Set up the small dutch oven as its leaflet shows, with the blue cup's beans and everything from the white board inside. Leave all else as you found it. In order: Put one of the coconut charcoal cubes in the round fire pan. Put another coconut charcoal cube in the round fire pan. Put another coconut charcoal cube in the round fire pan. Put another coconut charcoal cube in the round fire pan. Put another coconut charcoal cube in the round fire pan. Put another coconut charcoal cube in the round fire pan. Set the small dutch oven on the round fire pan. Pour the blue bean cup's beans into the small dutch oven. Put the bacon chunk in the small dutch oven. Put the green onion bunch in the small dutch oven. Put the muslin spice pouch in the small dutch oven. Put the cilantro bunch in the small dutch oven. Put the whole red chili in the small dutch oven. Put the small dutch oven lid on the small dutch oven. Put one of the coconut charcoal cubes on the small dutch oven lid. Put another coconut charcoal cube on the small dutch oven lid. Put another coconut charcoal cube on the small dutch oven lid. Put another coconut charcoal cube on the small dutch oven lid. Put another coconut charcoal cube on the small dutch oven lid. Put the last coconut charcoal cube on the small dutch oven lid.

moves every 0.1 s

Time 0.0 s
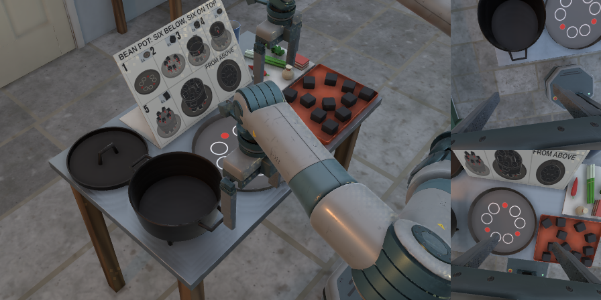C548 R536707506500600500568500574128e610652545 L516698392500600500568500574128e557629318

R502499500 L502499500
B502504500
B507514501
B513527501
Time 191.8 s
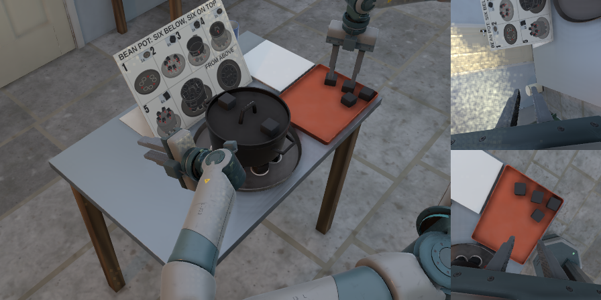C548 R589728526499600500592500460054e673662542 L455704437432540561530591473028e490675312

R537548531501539499500
R530542526501533499500
R523533520501526500500
R515521512500516500500
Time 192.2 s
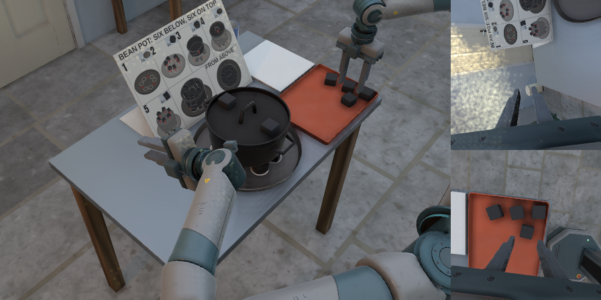C548 R599742535500600500570500429054e684669542 L455704437432541561530591473028e490675312

hold
hold
hold
hold
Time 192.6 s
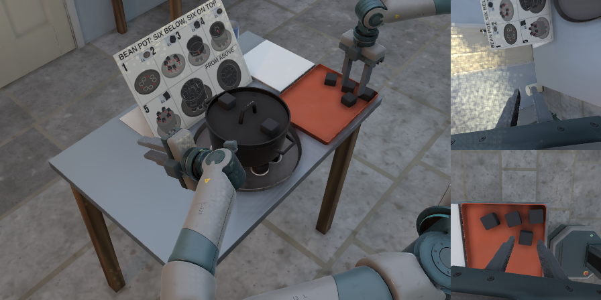C548 R601745537501600500565500424054e686670542 L455704437432541561530591473028e490675312

hold
hold
hold
R499498499
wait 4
R501508498
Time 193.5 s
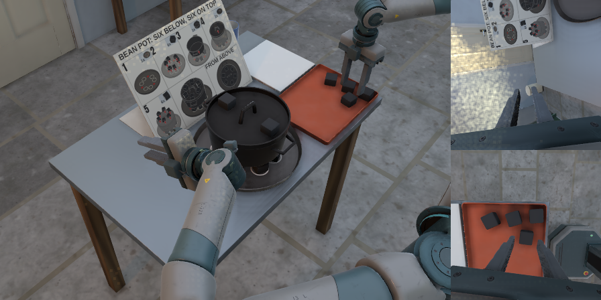C548 R601744537501600500565500424054e685670542 L455704437432541561530591473028e490675312

R501517497500500501500
R501526497
R501529498
R501527499
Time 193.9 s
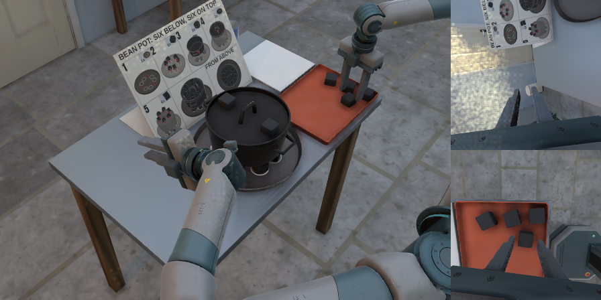C548 R601751536500600500565500424054e685673542 L455704437432541561530591473028e490675312

R501522499
R501514499
hold
hold
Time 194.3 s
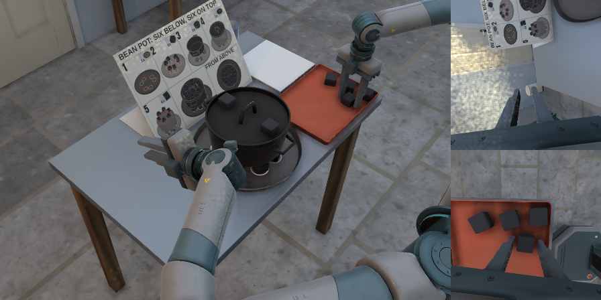C548 R601757536500600500565500424054e685676543 L455704437432541561530591473028e490675312

hold
hold
R501499499500500500460
R501499499500500500460
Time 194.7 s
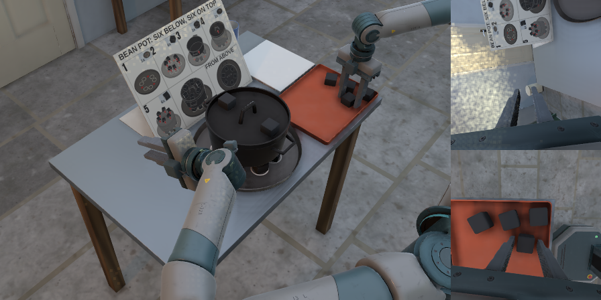C548 R601757536500600500565500424039e685676543 L455704437432540561530591473028e490675312

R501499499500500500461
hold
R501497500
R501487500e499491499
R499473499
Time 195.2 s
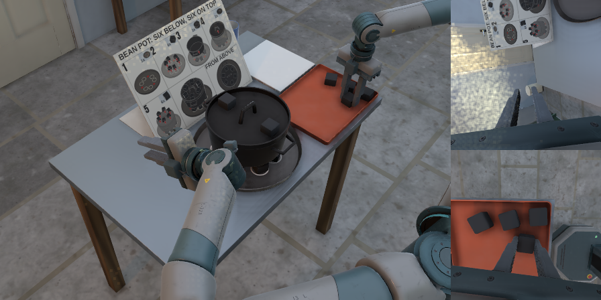C548 R601756536500600500565500424037e685675543 L455704437432541561530591473028e490675312

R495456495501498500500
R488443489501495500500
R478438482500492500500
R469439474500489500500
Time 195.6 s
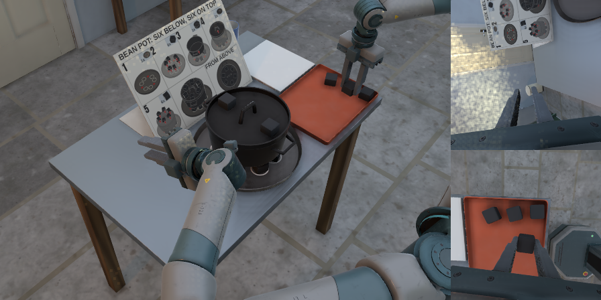C548 R598741534499600501568501427038e683669542 L455704437432540561530591473028e490675312

R461444468500486500500e454467497
R456449464500485500500
R452454461500485500500
R450459458500485500500
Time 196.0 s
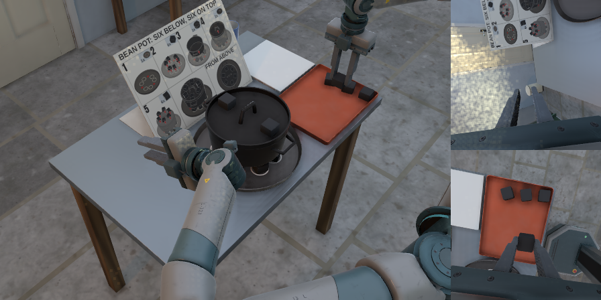C548 R585724523500600501578501438037e668659541 L455704437432541561530591473028e490675312

R447464457500485500500
R445470455500486500500e434478484
R443476454500487500500e433480481
R442482453500488500500e432484478
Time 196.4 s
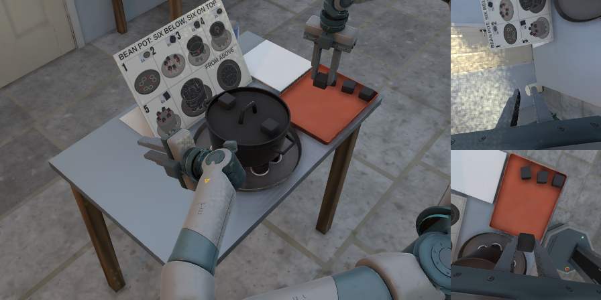C548 R570715512500600501586500449037e648651536 L455704437432541561530591473028e490675312

R441488452500489501500e432489475
R441494452500490501500e432494472
R441497451500490501500e433497469
R441498451499490501500e434499466
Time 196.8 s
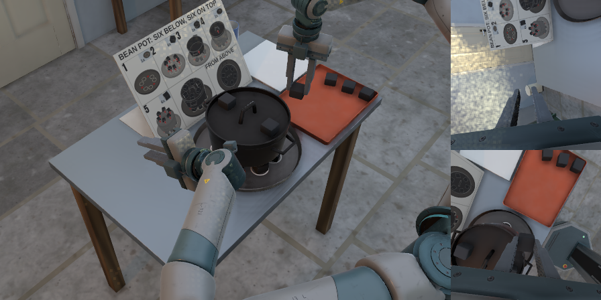C548 R551712497501600501592500460037e627648527 L455704437432541561530591473028e490675312

R441499451499491501500e435501462
R441500452500491501500e437503459
R441503452500491501500e438506455
R442507454500491501500e441509454
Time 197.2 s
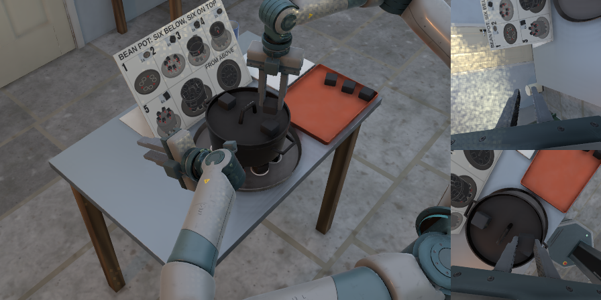C548 R530712479501600500596499471037e607648515 L455704437432541561530591473028e490675312

R449517459500492501500
R458528466500493501500
R473533478
R486532489
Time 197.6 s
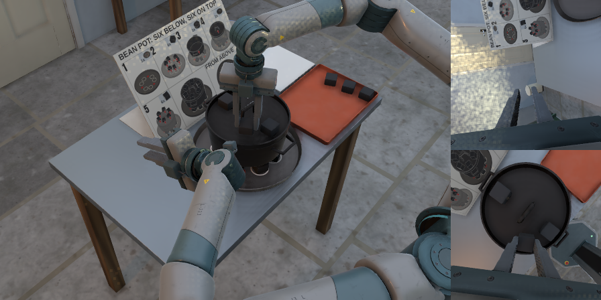C548 R515719467501600500598499479037e592653503 L455704437432541561530591473028e490674312

R496522496
hold
R501506500500500501500
hold
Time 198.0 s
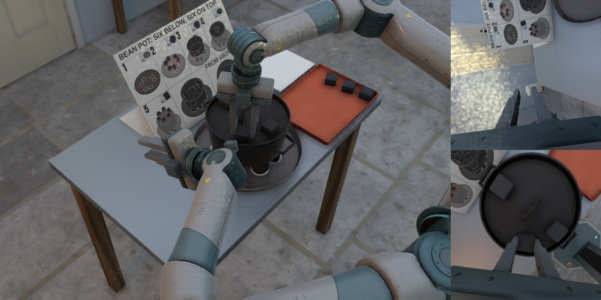C548 R514723467499600500598501479037e591655503 L456704437432540561530591473028e490674312

hold
hold
hold
hold
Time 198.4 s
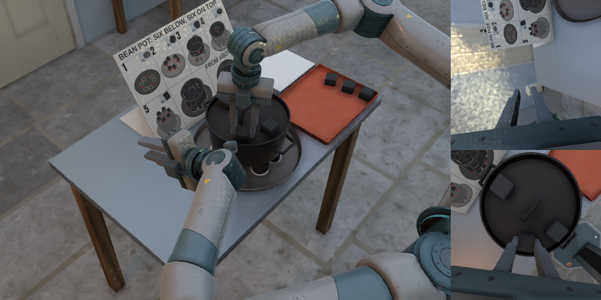C548 R514723467499600500598501479037e591655503 L455704437432540561530591473028e490674312

hold
hold
hold
hold
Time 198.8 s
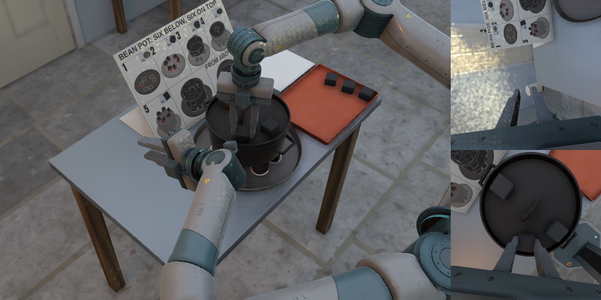C548 R514723467499600500598501479037e591655503 L455704437432540561530591473028e490674312

hold
hold
hold
hold
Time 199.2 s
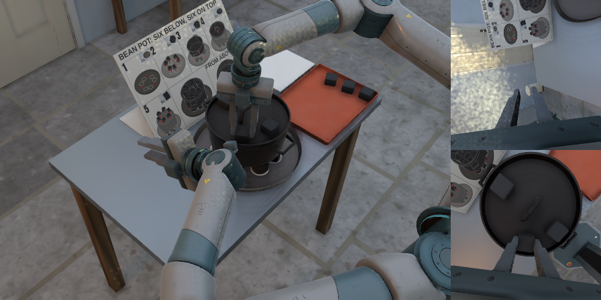C548 R514723467499600500598501479037e591655503 L455704437432540561530591473028e490674312

hold
hold
hold
hold
hold
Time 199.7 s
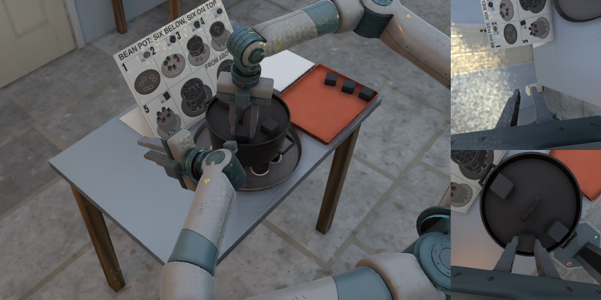C548 R514723466499600500598501479037e591655503 L455704437432540561530591473028e490674312

hold
hold
hold
hold
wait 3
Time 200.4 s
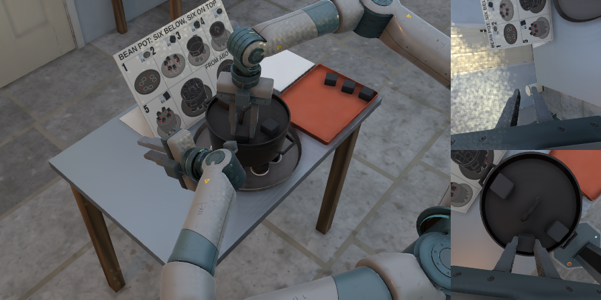C548 R513723466499600500598501479037e591655503 L455704437432540561530591473028e490674312

hold
hold
hold
hold
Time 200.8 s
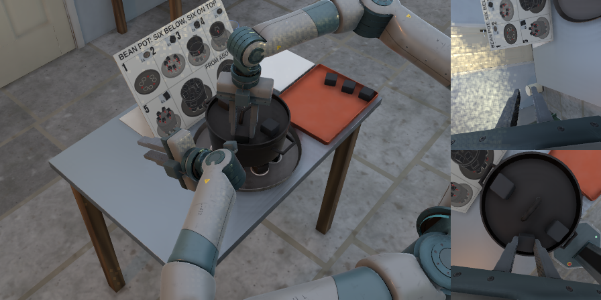C548 R513723466499600499598501479037e591655503 L455704437432540561530591473028e490674312

hold
hold
hold
hold
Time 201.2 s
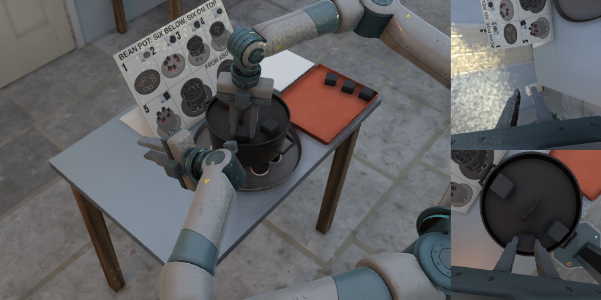C548 R513723466499600499598501479037e591655503 L455704437432540561530591473028e490674312

hold
hold
hold
hold
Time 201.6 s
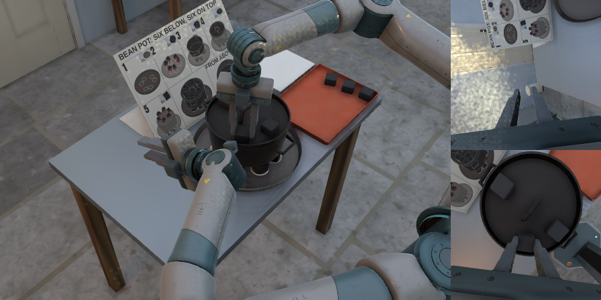C548 R513723466499600499598501479037e591655503 L455704437432540561530591473028e490674312

hold
hold
hold
hold
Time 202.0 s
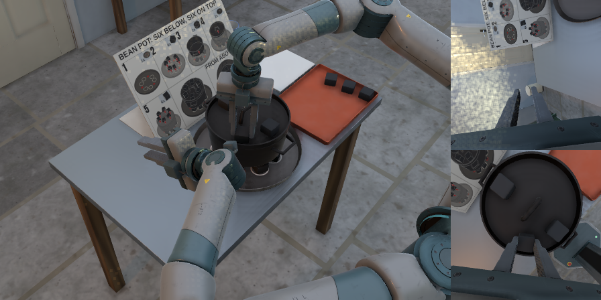C548 R513723466499600499598501479037e591655503 L455704437432540561530591473028e490674312

hold
hold
hold
hold
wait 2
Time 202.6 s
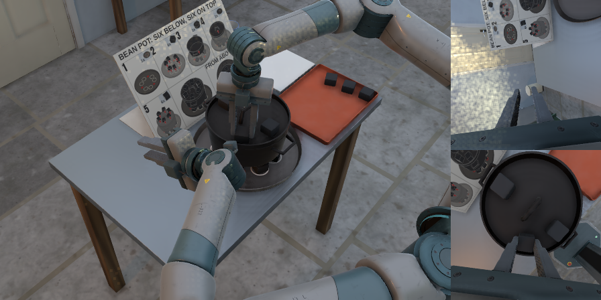C548 R513723466499600499598501479037e591656503 L455704437432540561530591473028e490674312

hold
hold
hold
hold
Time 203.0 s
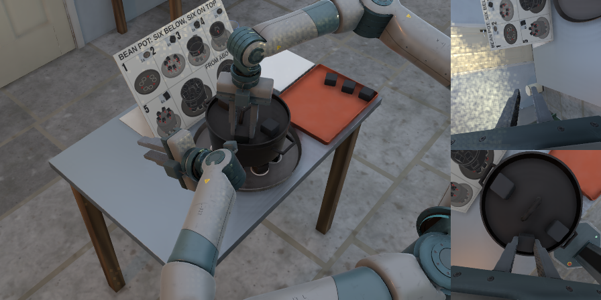C548 R513723466499600499598501479037e591656503 L455704437432540561530591473028e490674312

hold
hold
hold
hold
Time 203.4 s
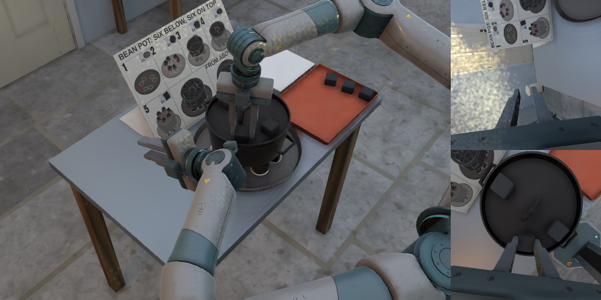C548 R513723466499600499598501479037e591656503 L455704437432540561530591473028e490674312

hold
hold
hold
hold
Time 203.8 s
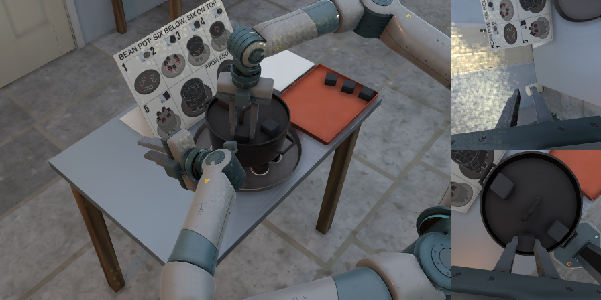C548 R513723466499600499598501479037e591656503 L455704437432540561530591473028e490674312

hold
hold
hold
hold
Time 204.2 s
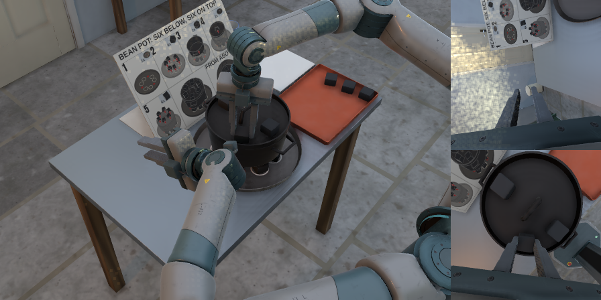C548 R513723466499600499598501479037e591656503 L455704437432540561530591473028e490674312

hold
hold
hold
hold
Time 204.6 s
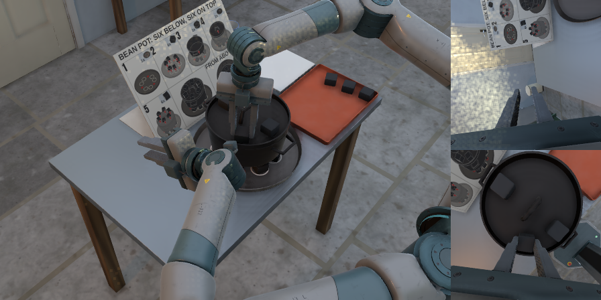C548 R513723466499600499598501479037e591656503 L455704437432540561530591473028e490674312

hold
hold
hold
hold
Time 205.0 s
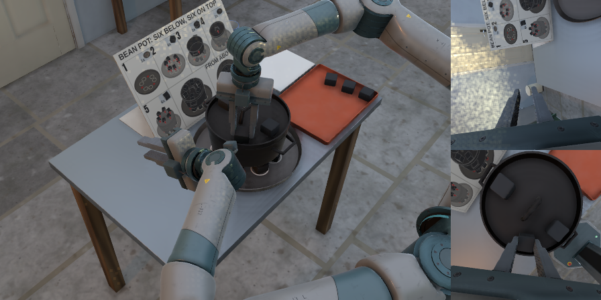C548 R513723466499600499598501479037e591656503 L455704437432540561530591473028e490674312

hold
hold
hold
hold
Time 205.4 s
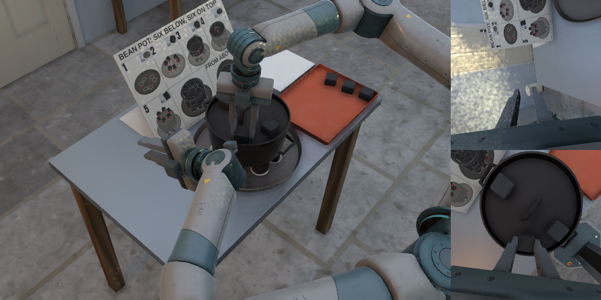C548 R513723466499600499598501479037e591656503 L455704437432540561530591473028e490674312

hold
hold
hold
hold
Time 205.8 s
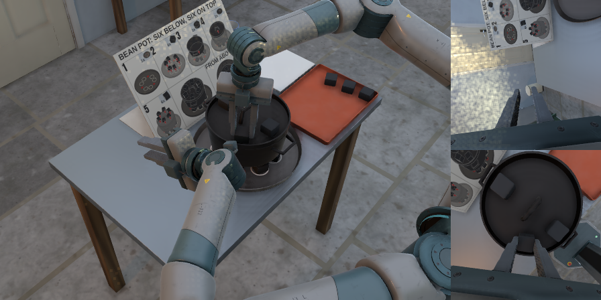C548 R513723466499600499598501479037e591656503 L455704437432540561530591473028e490674312

hold
hold
hold
hold
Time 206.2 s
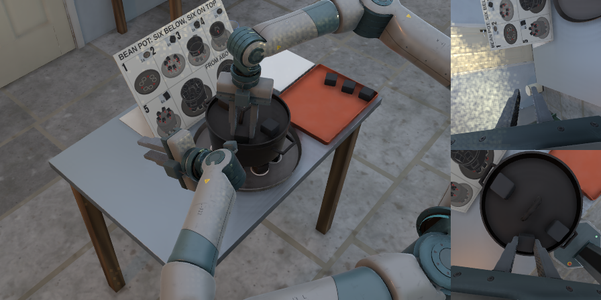C548 R513723466499600499598501479037e591656503 L455704437432540561530591473028e490674312

hold
hold
hold
hold
